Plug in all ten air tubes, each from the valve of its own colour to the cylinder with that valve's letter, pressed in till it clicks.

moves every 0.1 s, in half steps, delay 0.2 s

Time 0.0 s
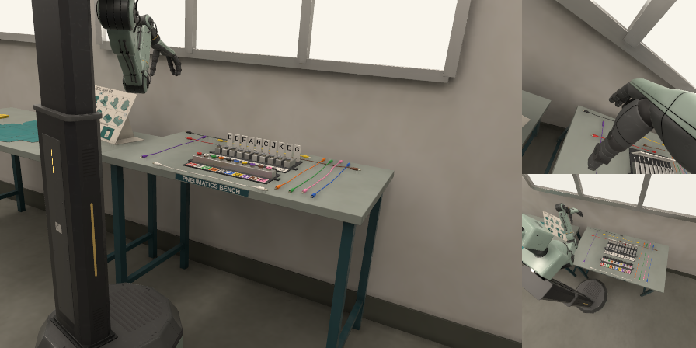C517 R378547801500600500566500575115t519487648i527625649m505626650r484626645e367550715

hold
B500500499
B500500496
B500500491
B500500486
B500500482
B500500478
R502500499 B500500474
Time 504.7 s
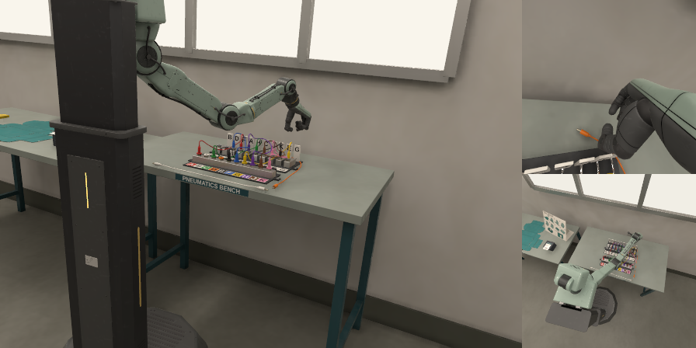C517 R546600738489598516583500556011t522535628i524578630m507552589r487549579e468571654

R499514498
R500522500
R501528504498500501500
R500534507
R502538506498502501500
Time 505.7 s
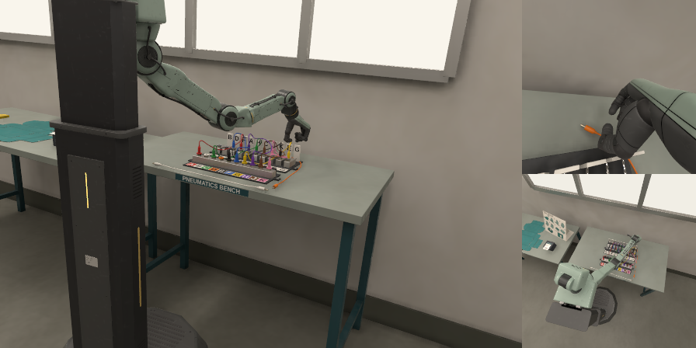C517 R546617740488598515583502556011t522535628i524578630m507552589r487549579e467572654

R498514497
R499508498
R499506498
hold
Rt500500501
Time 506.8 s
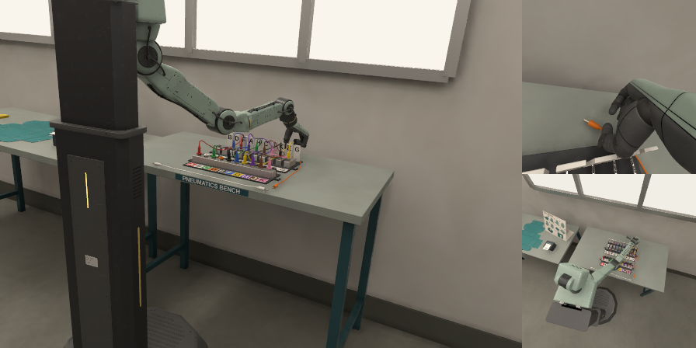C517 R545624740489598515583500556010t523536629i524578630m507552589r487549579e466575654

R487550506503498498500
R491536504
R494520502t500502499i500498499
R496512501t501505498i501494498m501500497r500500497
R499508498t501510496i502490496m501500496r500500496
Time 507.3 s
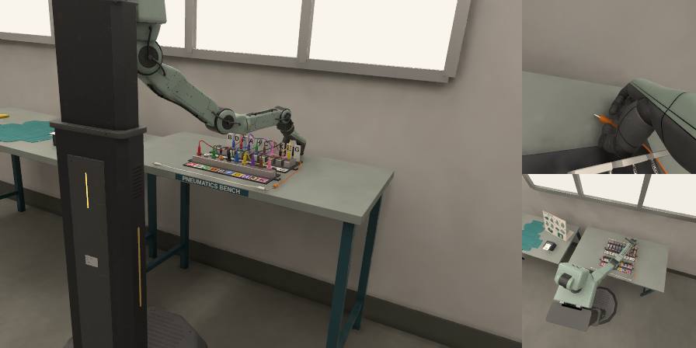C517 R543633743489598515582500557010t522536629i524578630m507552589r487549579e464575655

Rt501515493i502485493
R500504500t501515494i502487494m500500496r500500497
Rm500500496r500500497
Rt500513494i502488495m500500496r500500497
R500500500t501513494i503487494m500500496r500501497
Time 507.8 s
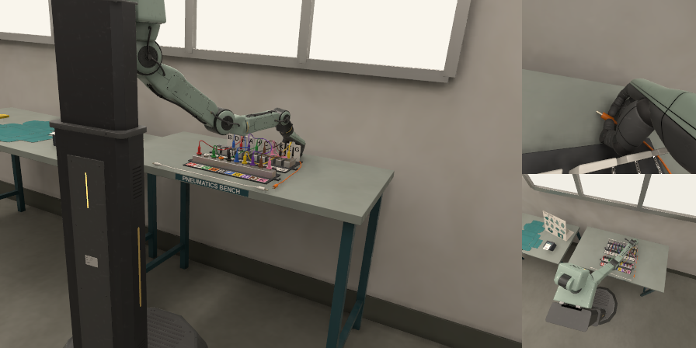C517 R543633743490598516582499557000t524544626i525570628m508552582r487549574e464576654

R500496500m500500496r500501497
R500490500t501513493i502486493m500500496r500501497
R500478500t501515492i500485492m500501497r500501497
R501464502
R503454505498500497500t502514493i503486493m500502499r500501498
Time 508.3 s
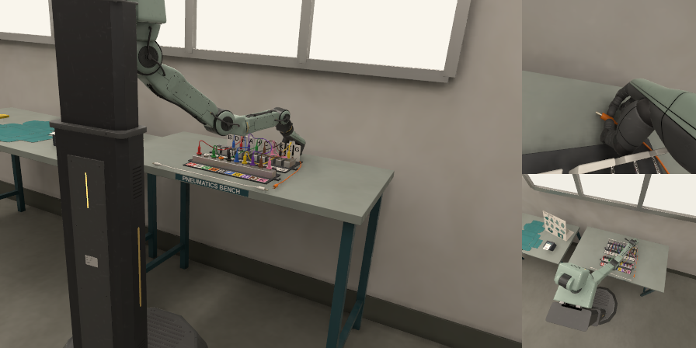C517 R543631743490598516582499557000t523544627i525569629m508553577r487550569e464576654

R508446509494500495500t501510495i500490495m500501499r500501498
R510434508490498490500t501506497i499494497m500501499
R507424500488494482500t501507497i499493496
R500420486482490474500
R495416472478486467500t502509496i501491495
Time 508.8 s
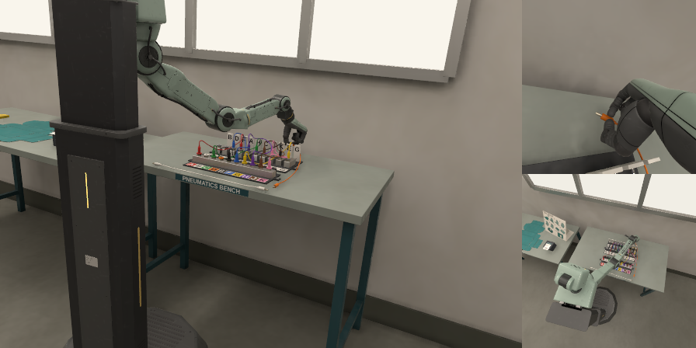C517 R546612743501600508580494559000t522544628i525569630m508555575r487552567e464573657

R495416460475486464500t502511494i502489494r500500501
R494414456475486464500t502513493i502488493
R492410450474486462500t502514492i503486492
R492406445474486462500t502516491i503485491
R491404441474486462500
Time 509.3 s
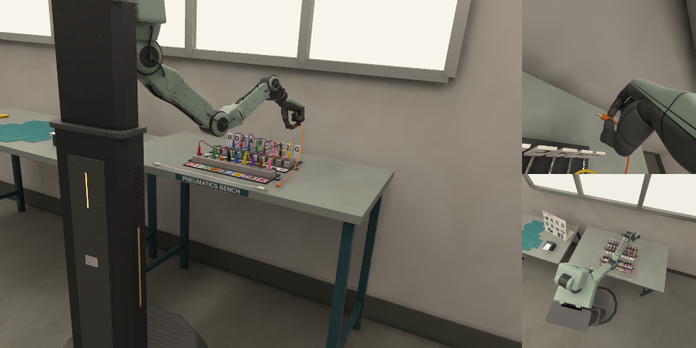C517 R546590732533594490569483571000t523544628i524569630m508555575r487552567e458580656

R493402437473486460500
R493402432471488461500i499485490
R492402428471488461500
R492406424473488460500
R492410421474490462500
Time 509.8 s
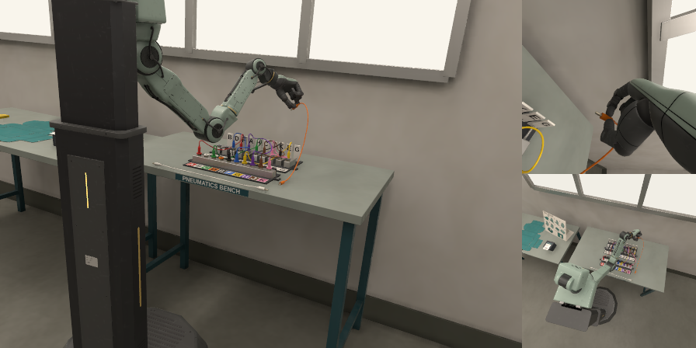C517 R545559711570567476549479585000t522545628i527569630m508555575r487552568e454585654

R493414422473490463500
R494420424473490463500t504516491
R492428428475492464500
R493436432478494467500
R494440441480496475500
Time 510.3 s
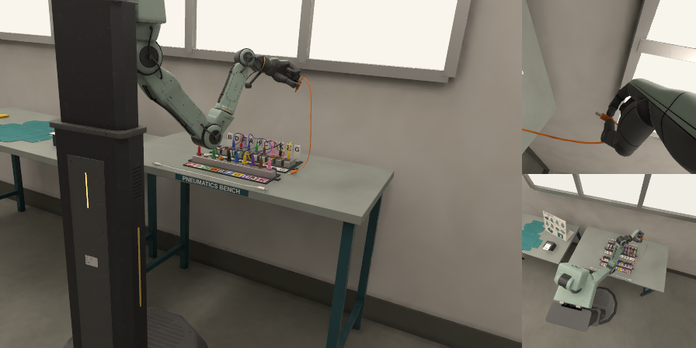C517 R543537692589536472535485592000t522545628i527569630m508555575r487552568e453590648

R496448447485496481500
R496454455491498487500t503514492i501487491
R499460460494500492500t503510495i500490494r500501499
R499466467t502506497i499494496
R499472474
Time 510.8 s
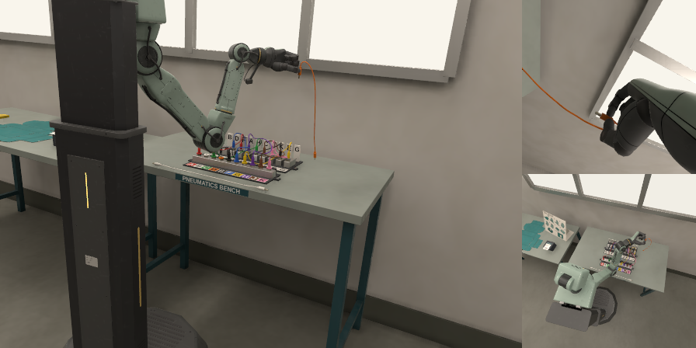C517 R542522678595517472529491595000t524544628i527568630m508555575r487552567e457590644

R498484487
Ri501494497r500499500
hold
hold
B499500500
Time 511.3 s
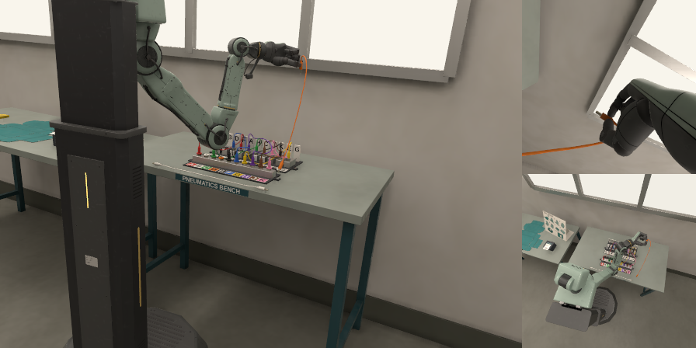C517 R542518674595517472530491595000t524544628i525569630m508555575r487552567e459588644

B492500500
B480500500
B468500500
B458500500
B451500500
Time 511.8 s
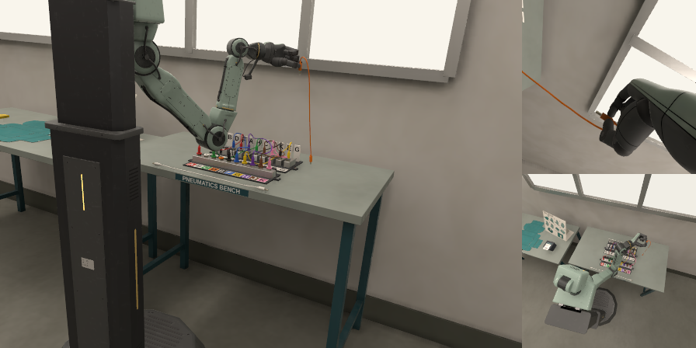C517 R538518665594517472530491595000t524544628i525569630m508555575r487552567e456588636

B448500500
B449500500
B453500500
B460500500
B469500500
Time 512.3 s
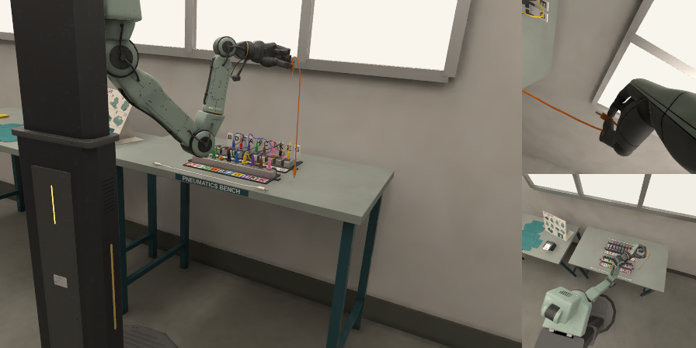C517 R528518638595517472530491595000t524544628i525569630m508555575r487552567e447588610

B481500500
hold
hold
B500500500
hold
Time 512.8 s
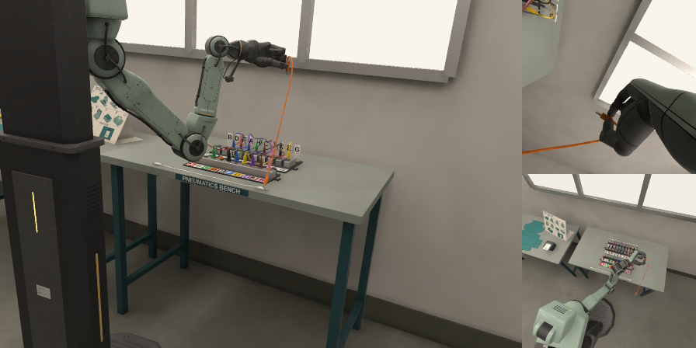C517 R526518632595517472530491595000t524544628i525569630m508555575r487552567e444588602

R496496493
R485498496500502500500
R475502502500506500500
R468502502499510498500
R460500498499512498500
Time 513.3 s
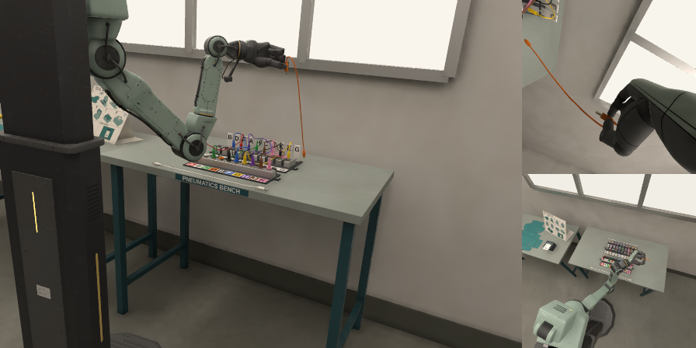C517 R523518631594517470532491594000t524544628i525569630m508555575r487552567e442589603

R453500495502512499500
R446500495502512499500
R440500497499514498500t501508496i501492495m500500501r500500501
R436500498499514498500t501510495i502490494
R428502498500514500500t501512494i502489493
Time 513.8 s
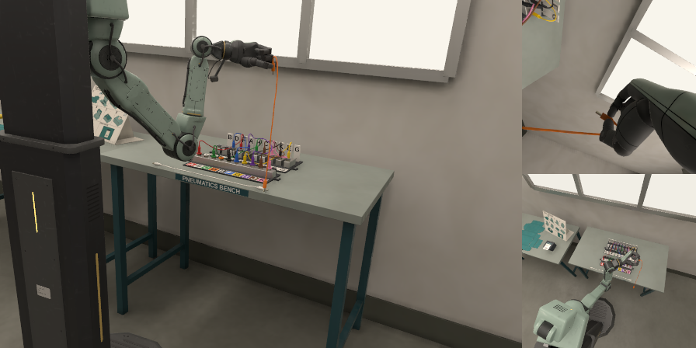C517 R510518630590515460542490590000t524544628i525569630m508555575r487552567e432591609

R422502495500514500500t502514493i503487493
R416500494500514500500t502515492i503486492
R409502494502514499500t502516492i503485491
R402502494502514499500
R396504493500514500500
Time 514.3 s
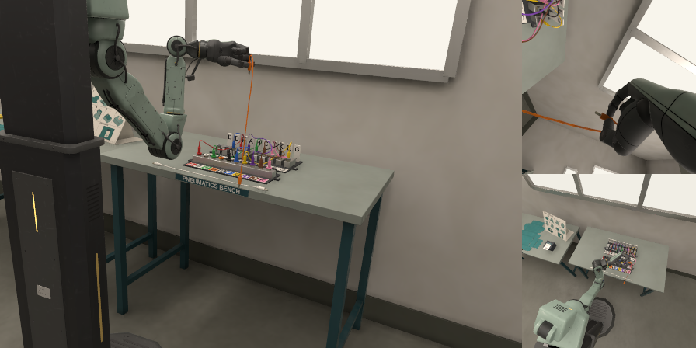C517 R487519628585515449552489584000t524544628i526569630m508555576r487552568e416593616

R391510492501514502500
R392522491501514502500
R407546491499514503500
R428568493498512504500
R458582495498512504500
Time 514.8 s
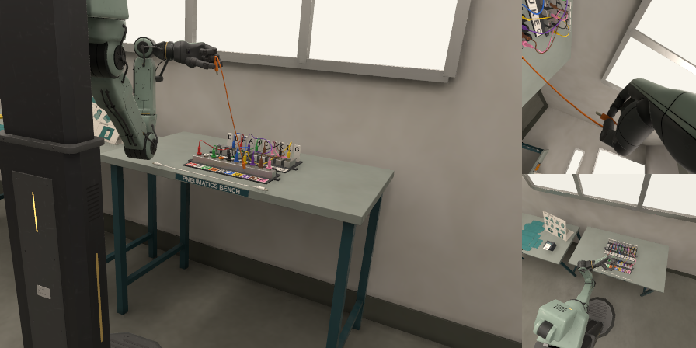C517 R458525626578516440562489578000t524544628i524569630m508555576r487552568e393598616

R482590498498514504500
R496590501499514503500
R499582503499512503500
R501574502499510503500
R503566508
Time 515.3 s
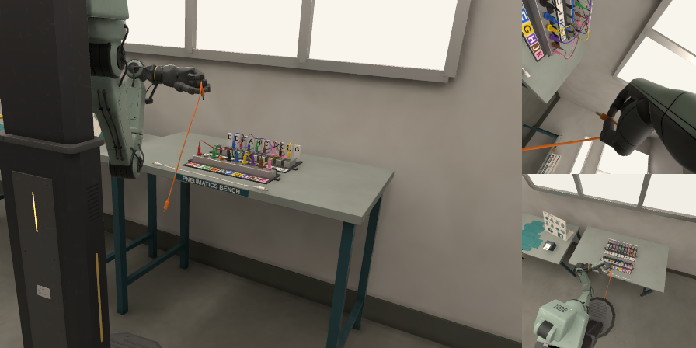C517 R452548625571517431571491570000t524544628i525569630m508555576r487552568e389610597

R509554530501494502500
R515542558499484503500t502514493i503487492m500500499
R518542577499478503500t502515492i503486491
R521548587499474503500t501515491i502485490
R522554596499474503500i500484489
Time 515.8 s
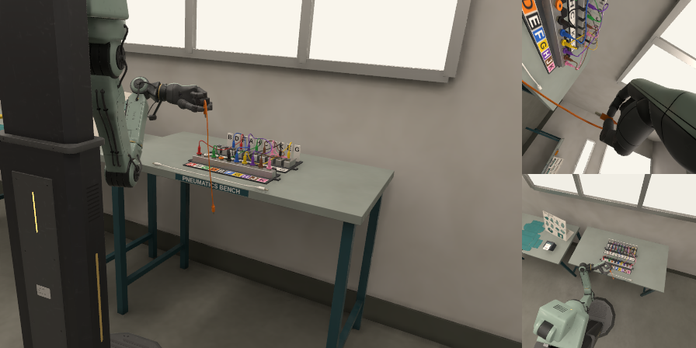C517 R456565639577517438564492577000t524545628i529569630m508555575r487552568e389613590

R526558603501474504500t502515491
R529562606501474504500
R526564606501472504500
R523568598499472506500
R522572586499474506500i503485490
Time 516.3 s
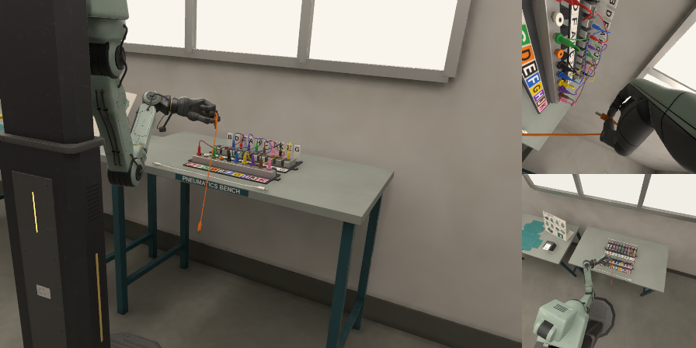C517 R463582668588520457545495589000t524544628i525569630m508555575r487552568e391612592

R518574570501474504500
R514574553501476504500
R508570533501478504500
R504562517502480503500
R501548504501484502500
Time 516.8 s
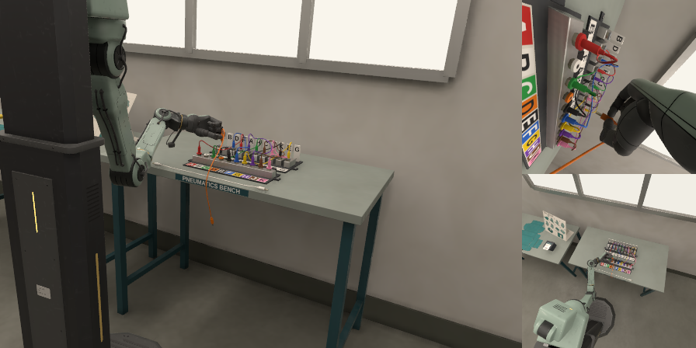C517 R467601683594523473528497596000t524544628i524569630m508555575r487552568e393613589

R500532500501488502500
R500520500t501511494i502489493r500500499
R500510500500496500500t501507497i502492496m500500499r500501499
Rt501506497i501494496
Rm500499500
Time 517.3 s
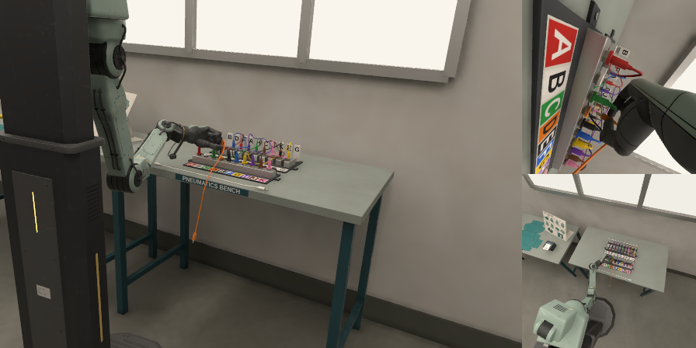C517 R468610684595524482519497598000t524544628i525569630m508555575r487552567e393615583

Rm500500501
hold
hold
hold
R499502498496500501500
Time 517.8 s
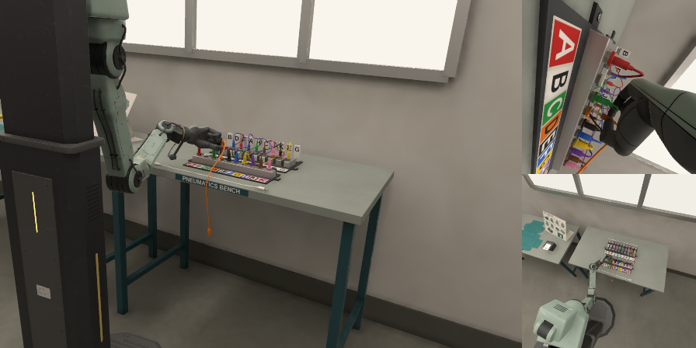C517 R468610684595524482519497598000t524544628i524569630m508554575r487553567e393615583

R499506498488498501500
R498508497487496502500
R498508497488498501500
R499506498493498500500
R500508500
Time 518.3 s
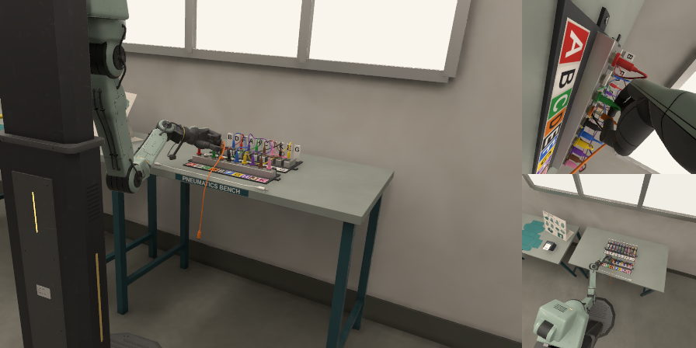C517 R467611684596523482517506598000t524544628i524569630m508554575r487553567e393615583

R500508500
R500506500t499507496i501493497r500499501
R500504500
R500504500
Rt501509496i502491496
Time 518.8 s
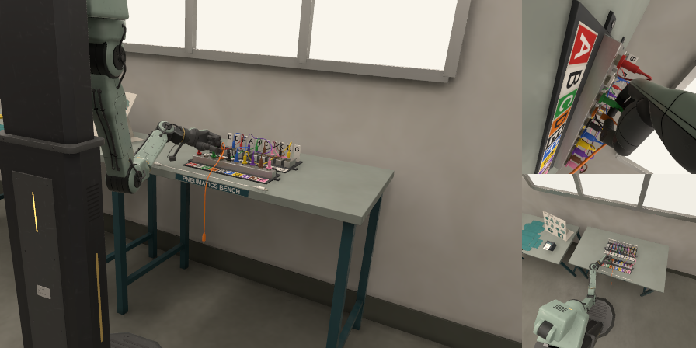C517 R467613684596523482517506598000t523544628i524569630m508554575r487552567e393615582

Rt501511495i502489495
Rt501513493i502487493
Rt501515492i502485492
Rt502517491i503484491
Rt502518490i504483490
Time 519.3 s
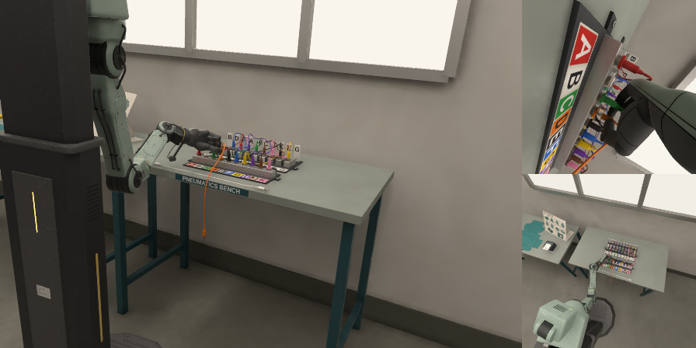C517 R467613684596523482517506598000t523545628i524569630m508554575r487552568e393615582

hold
R499504498t503521488i503479487
R500504500t503522487i505478486
R500506500
hold
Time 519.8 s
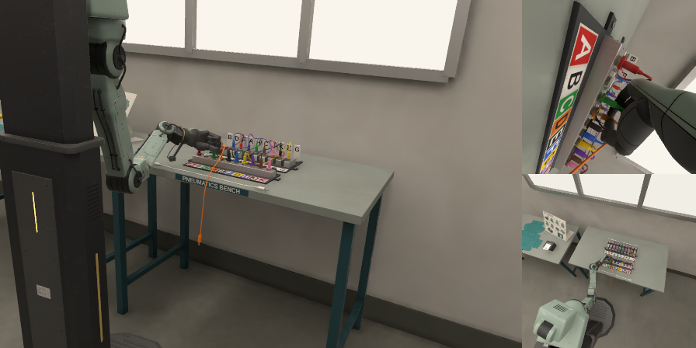C517 R467613684596523482517506598000t522545628i524569631m508555575r487552568e393615582

hold
hold
hold
hold
hold
